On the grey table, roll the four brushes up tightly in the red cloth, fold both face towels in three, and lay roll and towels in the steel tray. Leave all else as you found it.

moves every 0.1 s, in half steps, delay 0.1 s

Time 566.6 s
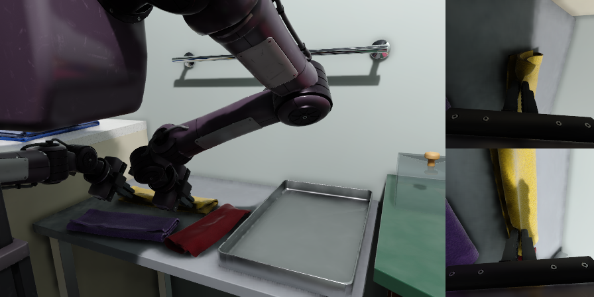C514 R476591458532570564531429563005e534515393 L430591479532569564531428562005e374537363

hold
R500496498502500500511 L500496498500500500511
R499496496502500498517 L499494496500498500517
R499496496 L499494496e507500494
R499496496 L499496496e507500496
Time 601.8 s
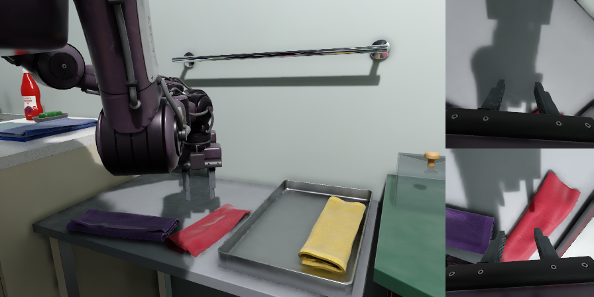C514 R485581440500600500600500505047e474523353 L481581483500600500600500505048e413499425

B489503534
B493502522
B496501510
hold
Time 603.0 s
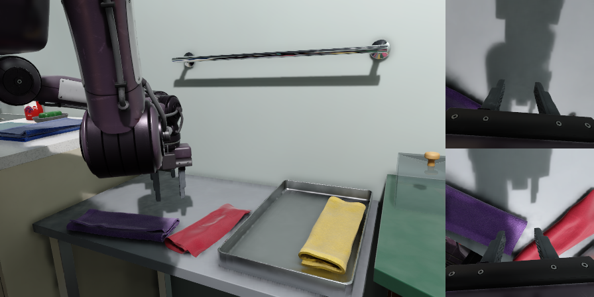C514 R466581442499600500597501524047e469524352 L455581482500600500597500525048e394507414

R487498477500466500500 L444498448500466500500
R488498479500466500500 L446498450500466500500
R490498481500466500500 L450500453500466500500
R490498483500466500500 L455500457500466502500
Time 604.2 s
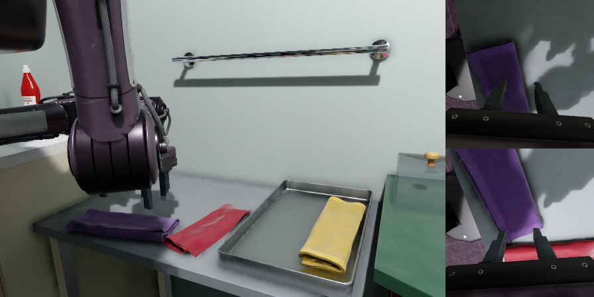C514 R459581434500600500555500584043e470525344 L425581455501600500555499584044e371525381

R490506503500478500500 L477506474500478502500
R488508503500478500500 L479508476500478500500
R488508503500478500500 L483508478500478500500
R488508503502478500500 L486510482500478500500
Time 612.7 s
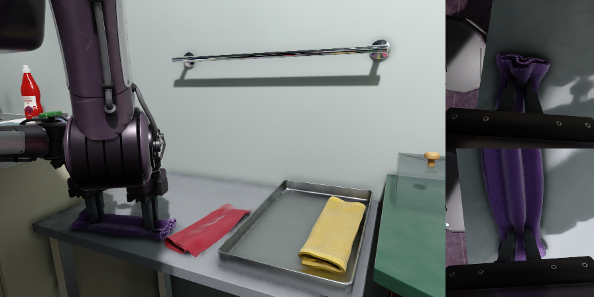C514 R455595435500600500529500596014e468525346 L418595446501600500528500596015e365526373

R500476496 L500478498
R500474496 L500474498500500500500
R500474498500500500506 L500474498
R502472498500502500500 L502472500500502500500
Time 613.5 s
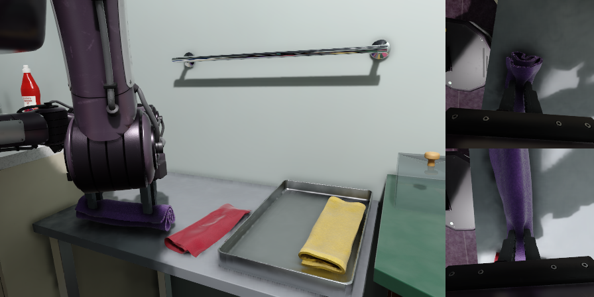C514 R455584434500600500531500595013e469525344 L418585446500600500531500595013e365526372

R503466494500510500500 L509466507500510500500
R504478496 L504478504
L502492500500502500500
hold
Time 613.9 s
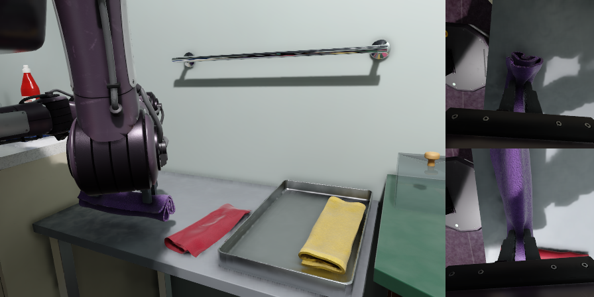C514 R456578433500600500537500593013e470525344 L420578448500600499536500593013e367526374

L500500498
hold
hold
hold
L500500498
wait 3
R502498498500502500500 L502498500500502500500
R510486497500512500500 L515486508500510500500
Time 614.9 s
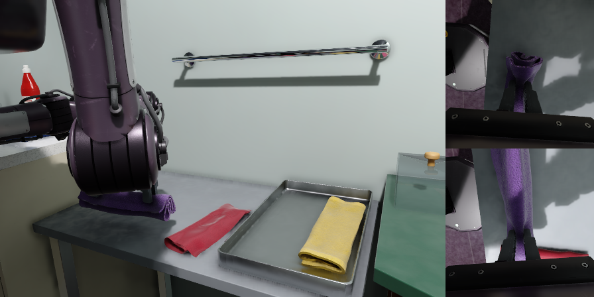C514 R456578433500600500536500593013e470525344 L420579448500600499536500593013e367526374

R518476496500518500500 L526476515500518500500
R514482496500512500500 L521480512500514500500
hold
hold
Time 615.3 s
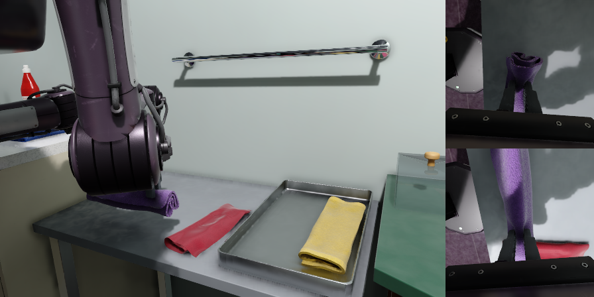C514 R458575433500600500544500590013e471525343 L423575450500600499544500590013e370526377

hold
R500498498
B501500496
B504501487
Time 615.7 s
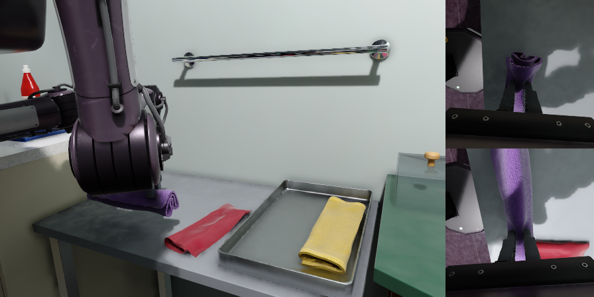C514 R458575433500600500544500590013e471525343 L424575450500600499545500589013e370526377

B507502474
B510502461
B514502450
L502498498500500502506 B516503441
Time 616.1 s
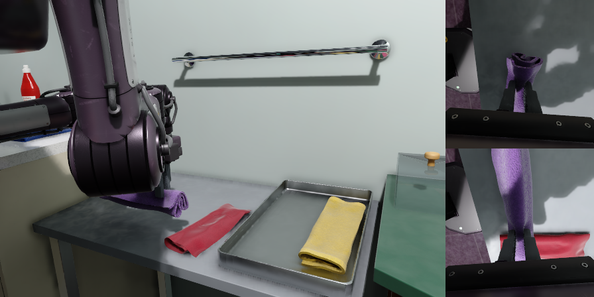C514 R464575432500600500549500587013e471525342 L430575451501600499549500587013e374526383

B518504434
B519504429
B520503426
R498498496500502500506 B520503425
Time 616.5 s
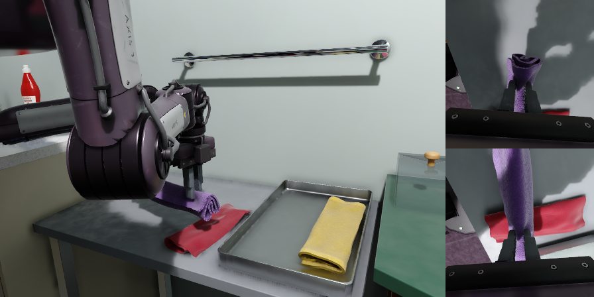C514 R485575428500600500567500574013e473525338 L456575453500600499567501574013e385526398

R500498496 L499498498500500500506 B520503427
R501498497500500500500 B519503431
B517503438
B514503447
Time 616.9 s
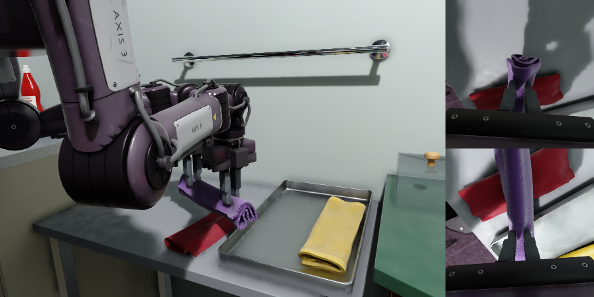C514 R505575418500600500582500557012e473525333 L483575449499600499582501558013e401526411

B511503457
B508502469
B505501482
hold
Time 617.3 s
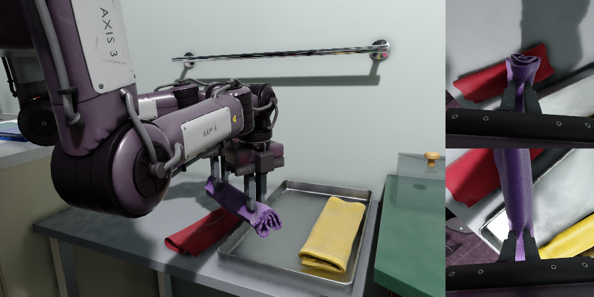C514 R516575409500600500589500546012e473525330 L498575444499600500589501546013e412526417

hold
hold
hold
hold
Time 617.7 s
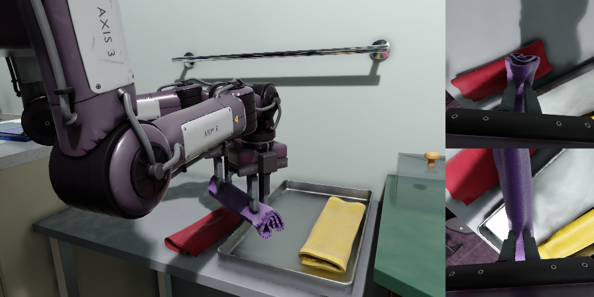C514 R517574409500600500589500545012e473525329 L499575443499600500589501545013e413526417

hold
hold
hold
R500498497500510500500 L514498503500510500500
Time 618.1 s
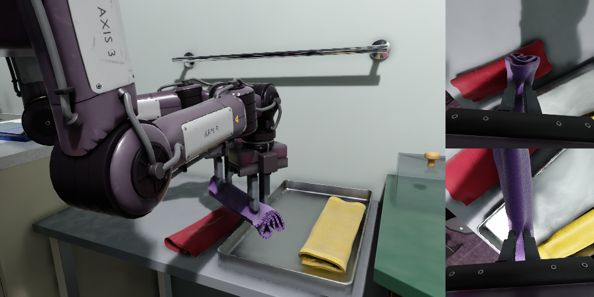C514 R517574409500600500589500545012e473525330 L500575443499600499589501545013e413526417

R506500497500522500500 L531500509500522500500
R509502497500526500500 L541500511500526500500
R507500499500526500506 L539500510500526500506
R506500500500524500500 L537498510500524500500
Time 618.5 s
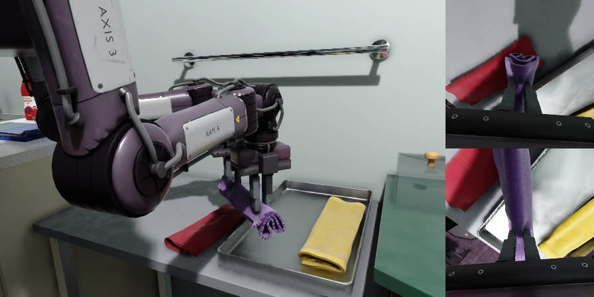C514 R519575409500600500595500531012e474525330 L507575445499600499595501531012e419525419

R506500500500524500500 L537498510501524499500
R506498500500526500500 L538500508501526499500
R507498502500526500500 L539500507500526500500
R506500503499524499500 L539500507500524500500
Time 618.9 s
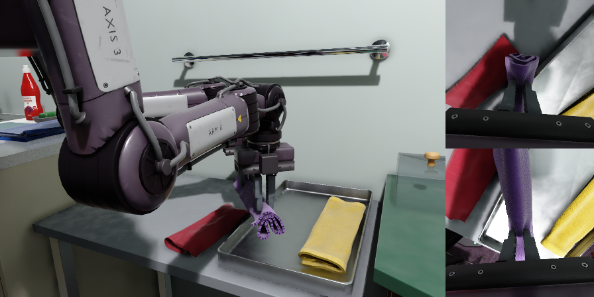C514 R520575409500600500599500513012e475525331 L515576448499600500599501513012e428523422

R506500503499524499500 L538498505500524500500
R506500503500526500500 L537498504499524499500
R504500504500526500506 L538498503500526497500
R505500506500524500500 L538500503501526499506
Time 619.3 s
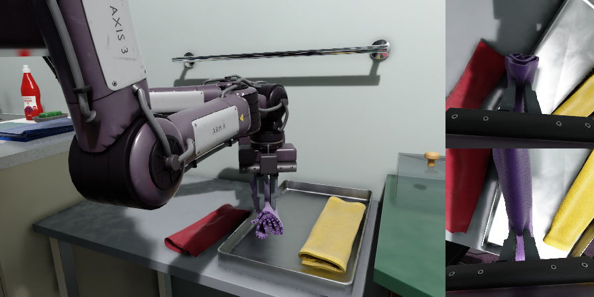C514 R522575410500600500600500493012e476525332 L524576449499600499600501494012e436519425

R505500506500524500500 L539500504500524500500
R505500509500526500500 L538498503500524500500
R505500509500526500500 L537498501500524500500
R505498509500524500506 L537498501500524500500
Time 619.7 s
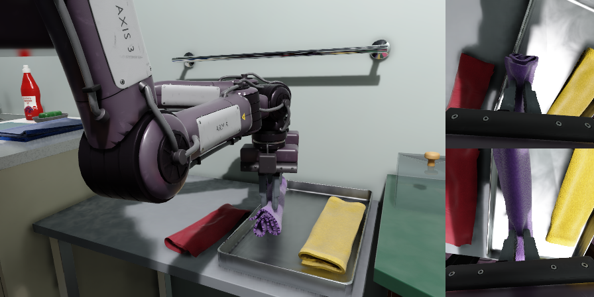C514 R523576412500600500597500475011e478524335 L533576450499600500597501476012e445514429

R505498509501524499500 L538498500500526497500
R507500510501524499500 L538498497500526497500
R507500510500524500500 L534500498500524500506
R503498506500516500500 L520498501500514500500
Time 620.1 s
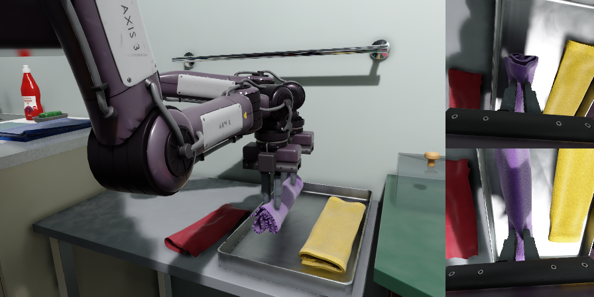C514 R525576414500600500591500458011e479523338 L542576449499600500591501458011e454507433

hold
L497496497
hold
hold
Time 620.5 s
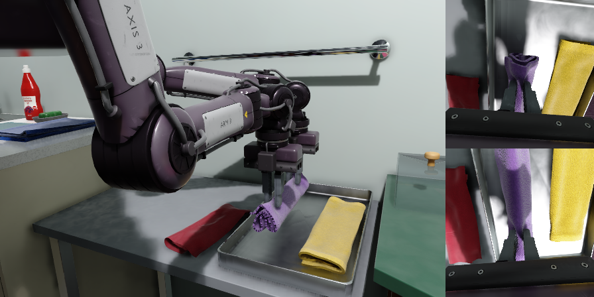C514 R525576415500600500589500454011e479523339 L543576450499600500589501454011e457504434

hold
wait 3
L494496500
hold
hold
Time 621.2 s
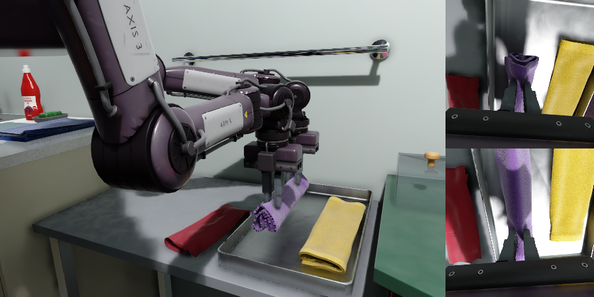C514 R525576415500600500589500454011e479523339 L543576450499600500589501454011e457504434

hold
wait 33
R499500499 L499498499
R499508499e503508509 L499506499e506504500
R499524499e504524507 L499522499e504522499
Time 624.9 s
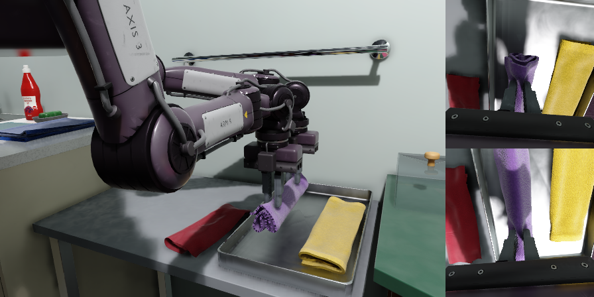C514 R525576415500600500589500454011e479523339 L543576450499600500589501454011e457504434

R499536499e503538506 L496536498e504536502
R499540499e501542504 L497540500e504538502
R499532499e501536504 L497534500e504532502
R499518499e501520504 L499518499e506516503
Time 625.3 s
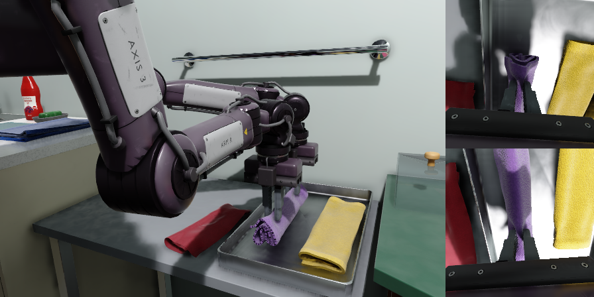C514 R525584415500600500589500454011e479530339 L543585450499600500589501454011e457511433

hold
hold
hold
hold
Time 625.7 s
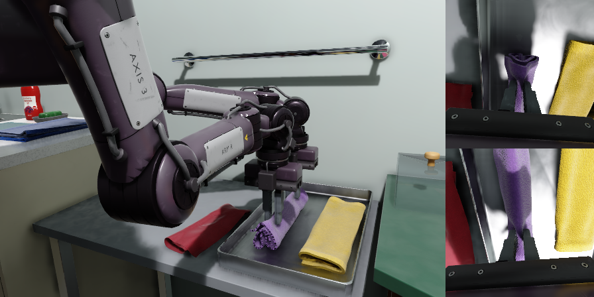C514 R525586415500600500589500454011e480533339 L543586450499600500589501454011e457514433

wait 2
R496504498 L494502500
R492510500 L492508500
R492512500 L490510501
R492510500 L491510503
